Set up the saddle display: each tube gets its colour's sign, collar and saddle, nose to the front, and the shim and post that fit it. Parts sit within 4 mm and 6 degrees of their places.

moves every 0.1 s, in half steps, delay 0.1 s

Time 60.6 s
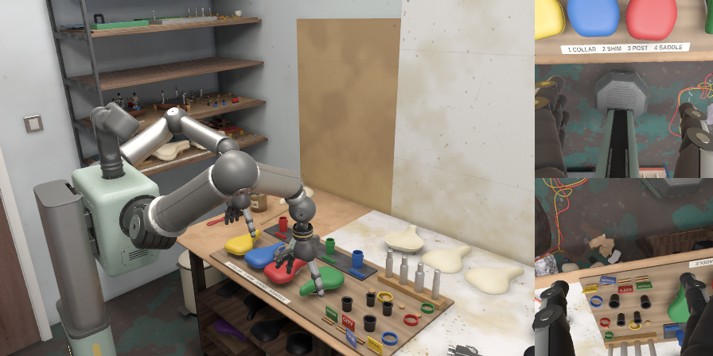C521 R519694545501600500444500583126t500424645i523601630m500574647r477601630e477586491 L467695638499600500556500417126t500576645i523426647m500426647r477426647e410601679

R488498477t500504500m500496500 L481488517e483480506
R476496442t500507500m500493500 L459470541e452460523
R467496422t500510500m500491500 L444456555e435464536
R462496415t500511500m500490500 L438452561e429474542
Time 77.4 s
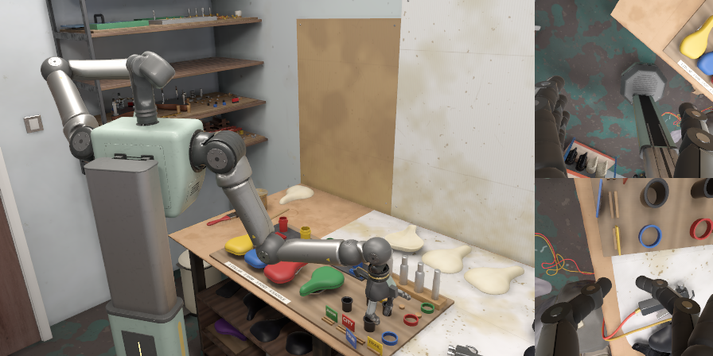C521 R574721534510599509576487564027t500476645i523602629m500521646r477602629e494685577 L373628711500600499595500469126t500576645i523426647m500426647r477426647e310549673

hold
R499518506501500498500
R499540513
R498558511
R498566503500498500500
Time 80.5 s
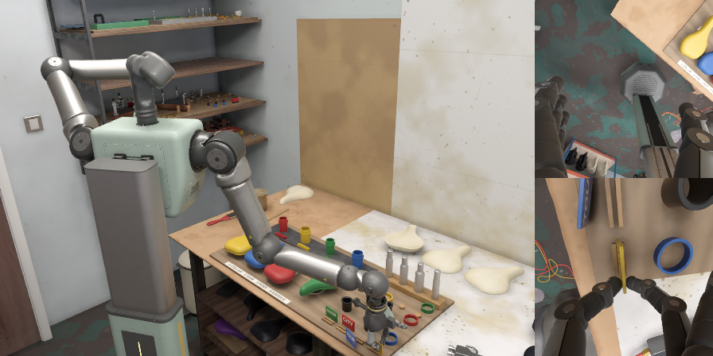C521 R574750537511599509575486565002t500489645i523600632m500509647r477600632e491686578 L373628711500600500595500469126t500576645i523426647m500426647r477426647e310549673

Rt500510495i500501499m500483491r500501499
Rt500520489i500498502m500469480r500498502
Rt500526484i500495504m500462472r500495504
Ri500494505m500463474r500494505
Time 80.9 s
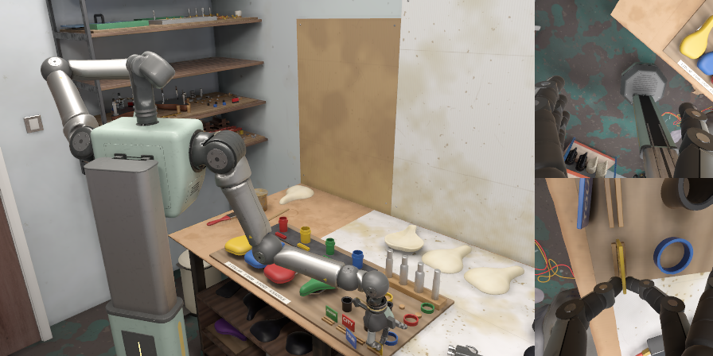C521 R574750537511599509575486565000t500491644i523599633m500507646r477599633e491686578 L373628711500600500595500469126t500576645i523426647m500426647r477426647e310549673

Ri500494505r500494505
Ri500494504m500463473r500494504
hold
R498494499
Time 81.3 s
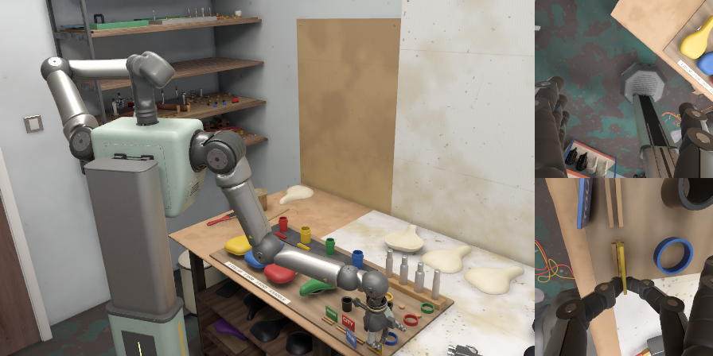C521 R574750537511599509575486565000t500492644i523591639m500507646r477591639e491686578 L373628711500600500595500469126t500576645i523426647m500426647r477426647e310549673

R498474499
R496450502502500501500
R493430519
R488422540502500501500
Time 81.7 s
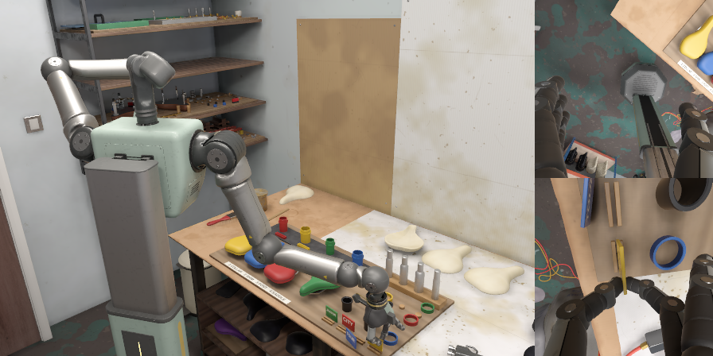C521 R574744537510599509575486565000t500492644i523585643m500507646r477585643e491686579 L373628711500600500595500469126t500576645i523426647m500426647r477426647e310549673

R480434565503500502500
R474454587
R473474598503500502500
R471488601
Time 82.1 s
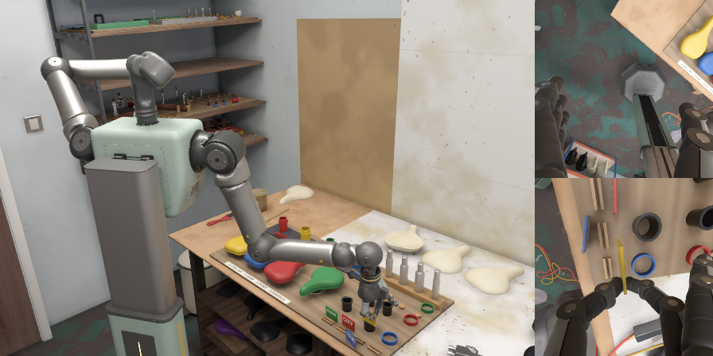C521 R570731550510599510575486565000t500492644i523585643m500507646r477585643e486688585 L373628711500600500595500469126t500576645i523426647m500426647r477426647e310549673

R472496599503500502500
R472500599
R471500601503500502500
R470500598503500502500
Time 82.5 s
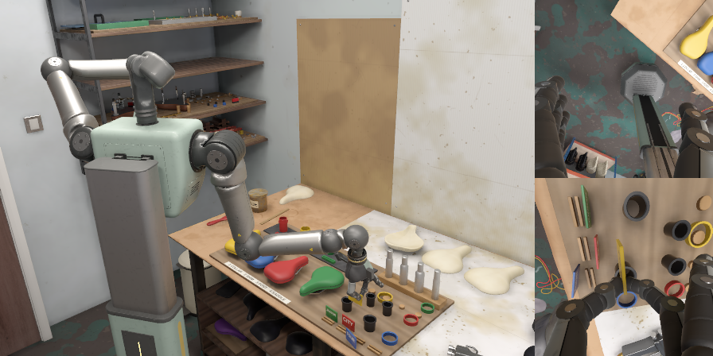C521 R564729573508599512575486564000t500492644i523585643m500507646r477585643e475690592 L373629711500600499595500469126t500576645i523426647m500426647r477426647e310549673

R472498599503500502500
R472498599503500502500
R473500598505500503500
R472500599
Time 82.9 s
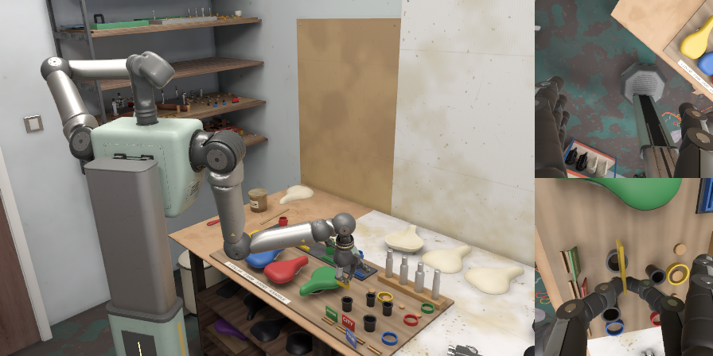C521 R558729596507599513576486564000t500492644i523585643m500507646r477585643e466690594 L373629711500600499595500469126t500576645i523426647m500426647r477426647e310549673

R472498602503500502500
R472498602503500502500
R472498599503500502500
R473498598503500502500
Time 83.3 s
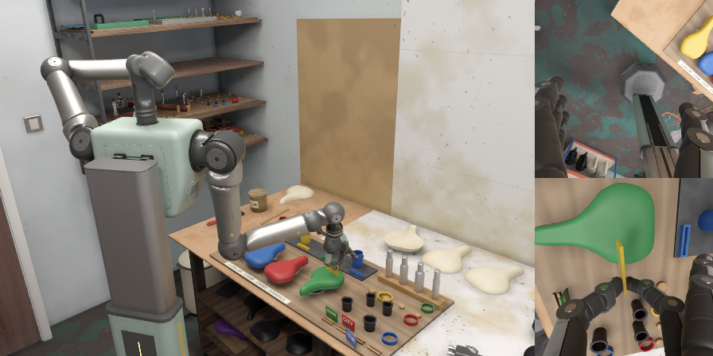C521 R552729619505599515576486564000t500492644i523585643m500507646r477585643e462690594 L373629711500600499595500469126t500576645i523426647m500426647r477426647e310549673

R472498599503500502500
R472498602503500502500
R473498600503500502500
R472498602505500503500
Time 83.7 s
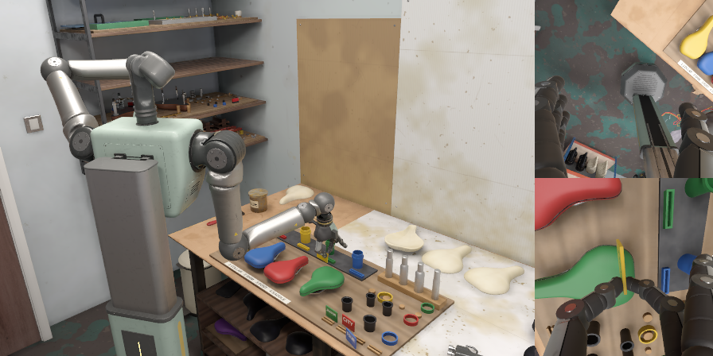C521 R545729641504599516576487563000t500492644i523585643m500507646r477585643e463690594 L373629711500600499595500469126t500576645i523426647m500426647r477426647e310549673

R472498599
R472498599503500502500
R472500599
R473502600504500500500
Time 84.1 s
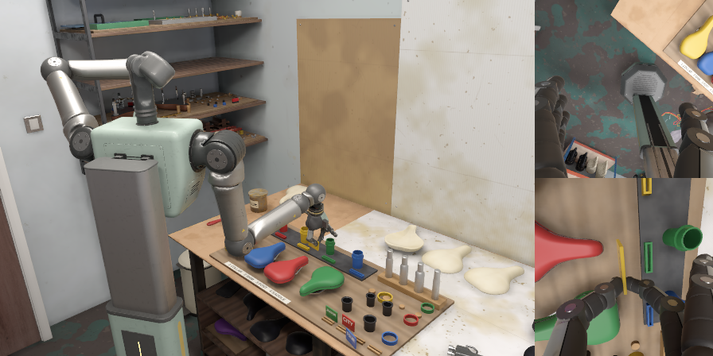C521 R539729664502598517577487563000t500492644i523585643m500507646r477585643e468689599 L373629712500600499595500469126t500576645i523426647m500426647r477426647e310549673

R473510598
R473518593503500502500
R478528580503500502500
R482538562503500502500
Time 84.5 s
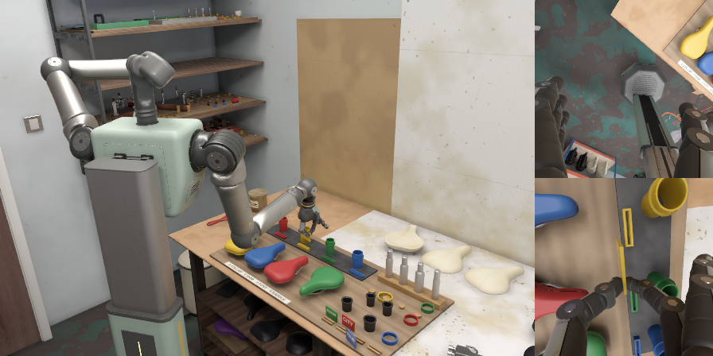C521 R533732686502598519577487563000t500492644i523585643m500507646r477585643e473687608 L373629711500600500595500469126t500576645i523426647m500426647r477426647e310549673

R488542537503502502500
R495536516
R499520502504500500500
hold
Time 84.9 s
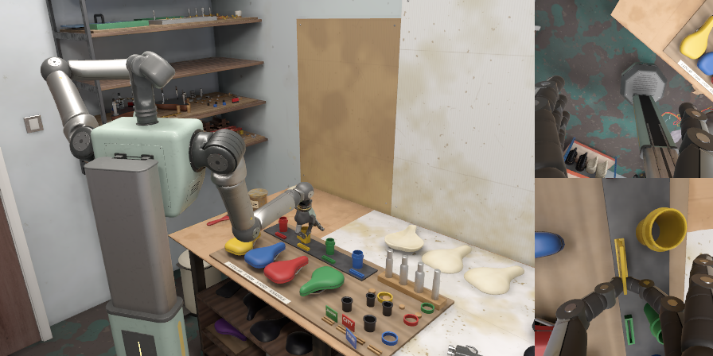C521 R531741696500598520578487562000t500492644i523585643m500507646r477585643e473685614 L373629712500600499595500469126t500576645i523426647m500426647r477426647e310549673

hold
R501498498500500500500
hold
hold
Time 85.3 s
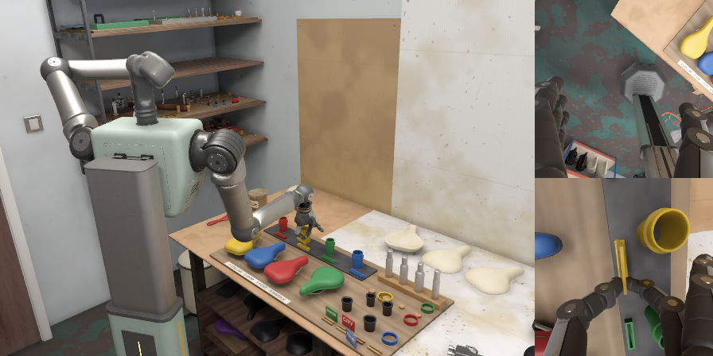C521 R530742696500598522577486562000t500492644i523585643m500507646r477585643e472685614 L373628711500600500595500469126t500576645i523426647m500426647r477426647e310549673

R504502498
R508504498499500502500
R510504499
R505506499499498502500
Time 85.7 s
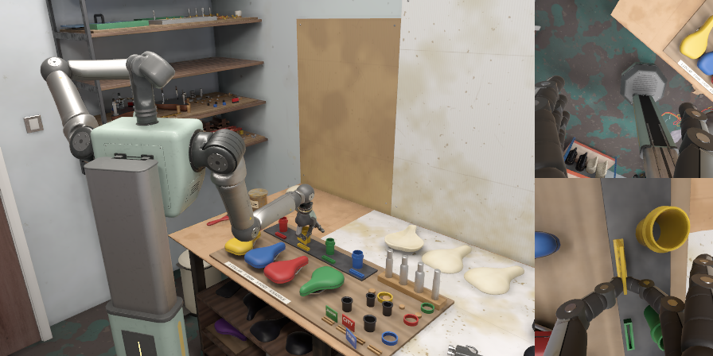C521 R531742696500598521577487562000t500492644i523585643m500507646r477585643e473684615 L373629712500600499595500469126t500576645i523426647m500426647r477426647e310549673

R501510498
R501510498502500501500
R502510497
R500508496502500501500
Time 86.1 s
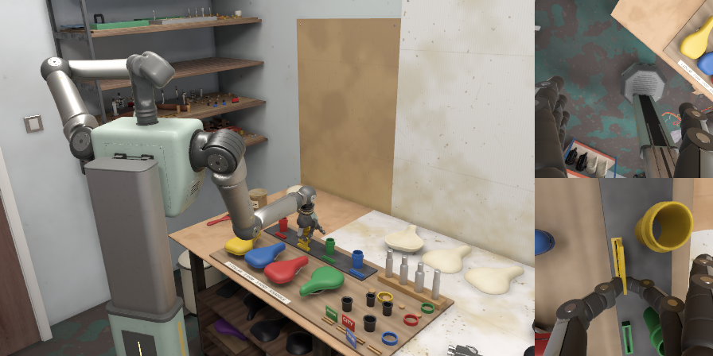C521 R532744696498598521577488562000t500492644i523585643m500507646r477585643e473684616 L373629712500600499595500469126t500576645i523426647m500426647r477426647e310549673

R500508496
R503506495
R504502493498500499500
R501500498492500493500
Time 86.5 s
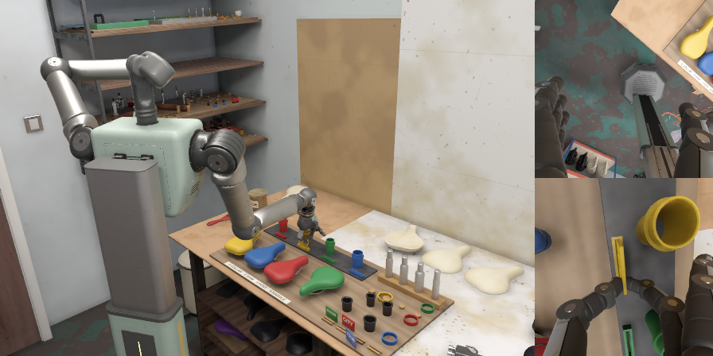C521 R533746696498598522577488562000t500492644i523585643m500507646r477585643e473684616 L373629711500600499595500469126t500576645i523426647m500426647r477426647e310549673

R496500502488500488500
R492502505483500485500
R492504505483500485500
R496508502
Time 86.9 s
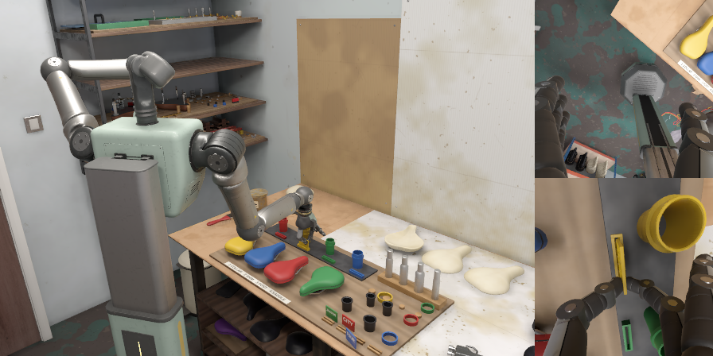C521 R532747696506599513576488563000t500492644i523585643m500507646r477585643e478684614 L373629711500600499595500469126t500576645i523426647m500426647r477426647e310549673

R497508501
hold
hold
hold
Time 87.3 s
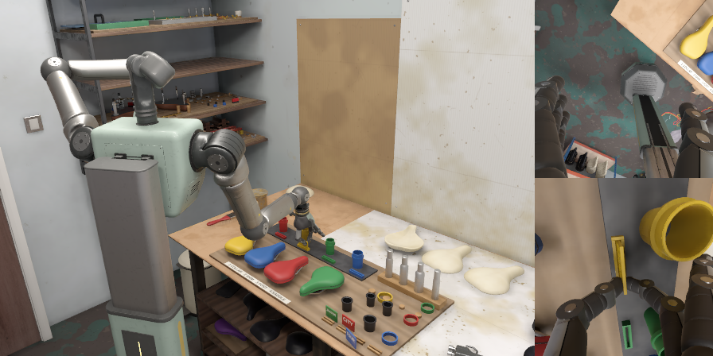C521 R532749697509599509576487564000t500492644i523585643m500507646r477585643e480684614 L373629711500600499595500469126t500576645i523426647m500426647r477426647e310549673

Rt500523487m500464475
Rt500511495i500502499m500481490r500502499
Rt500499500i500501500m500499500r500501500
Rm500501500
hold
R501500498t500500499i500499500m500500499r500499500
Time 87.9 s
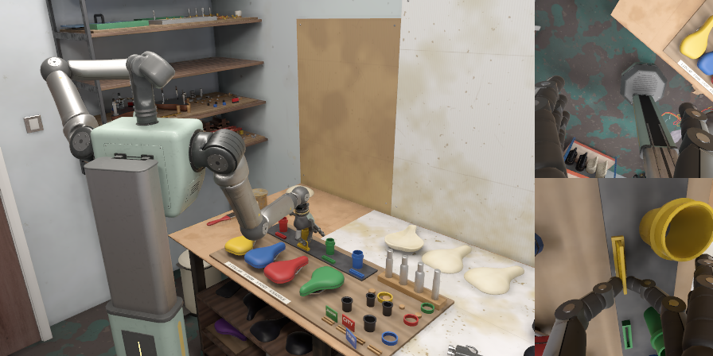C521 R532748697509599509576487564001t500490644i523585643m500509647r477585643e480684614 L373629711500600499595500469126t500576645i523426647m500426647r477426647e310549673

Rt500499500i500502499m500501500r500502499
Rt500494500i500503498m500505500r500503498
Rt500488501i500511493m500510500r500511493
Rt500487501i500507495m500512500r500507495
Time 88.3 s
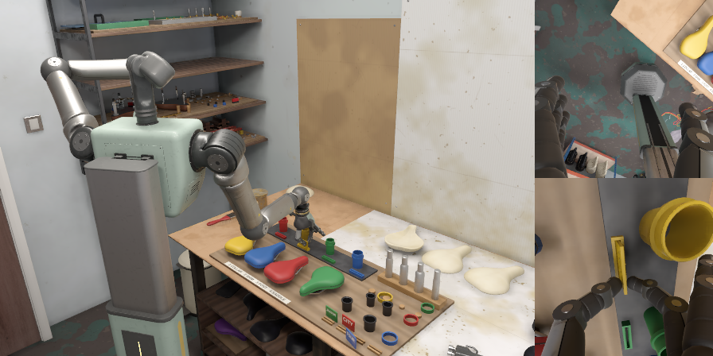C521 R532749697509599509576487564007t500487644i523587641m500512646r477587641e480684614 L373629712500600499595500469126t500576645i523426647m500426647r477426647e310549673

Rt500491500i500513490m500508500r500513490
Ri500509493r500509493
Rt500498500i500506495r500506495
Ri500504497r500504497
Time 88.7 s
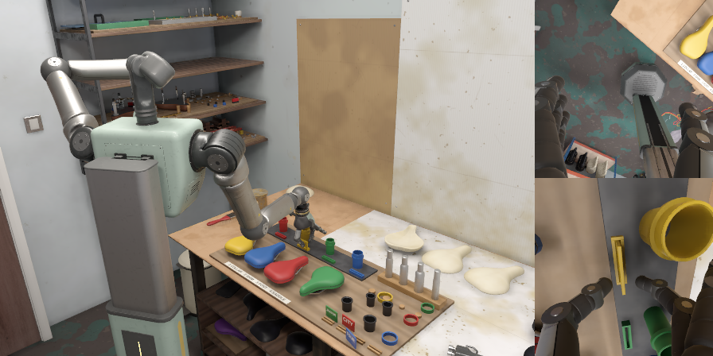C521 R532749697509599509576487564027t500477645i523597634m500521646r477597634e480684614 L373629711500600499595500469126t500576645i523426647m500426647r477426647e310549673

Ri500504496r500504496
hold
Ri500504496r500504496
hold
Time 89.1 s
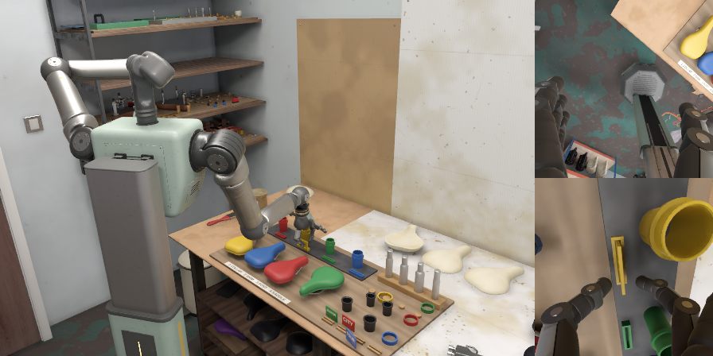C521 R532749697509599509576487564027t500477645i523600631m500521646r477600631e480684614 L373629711500600499595500469126t500576645i523426647m500426647r477426647e310549673

hold
R500494500
R500488500
R499478497
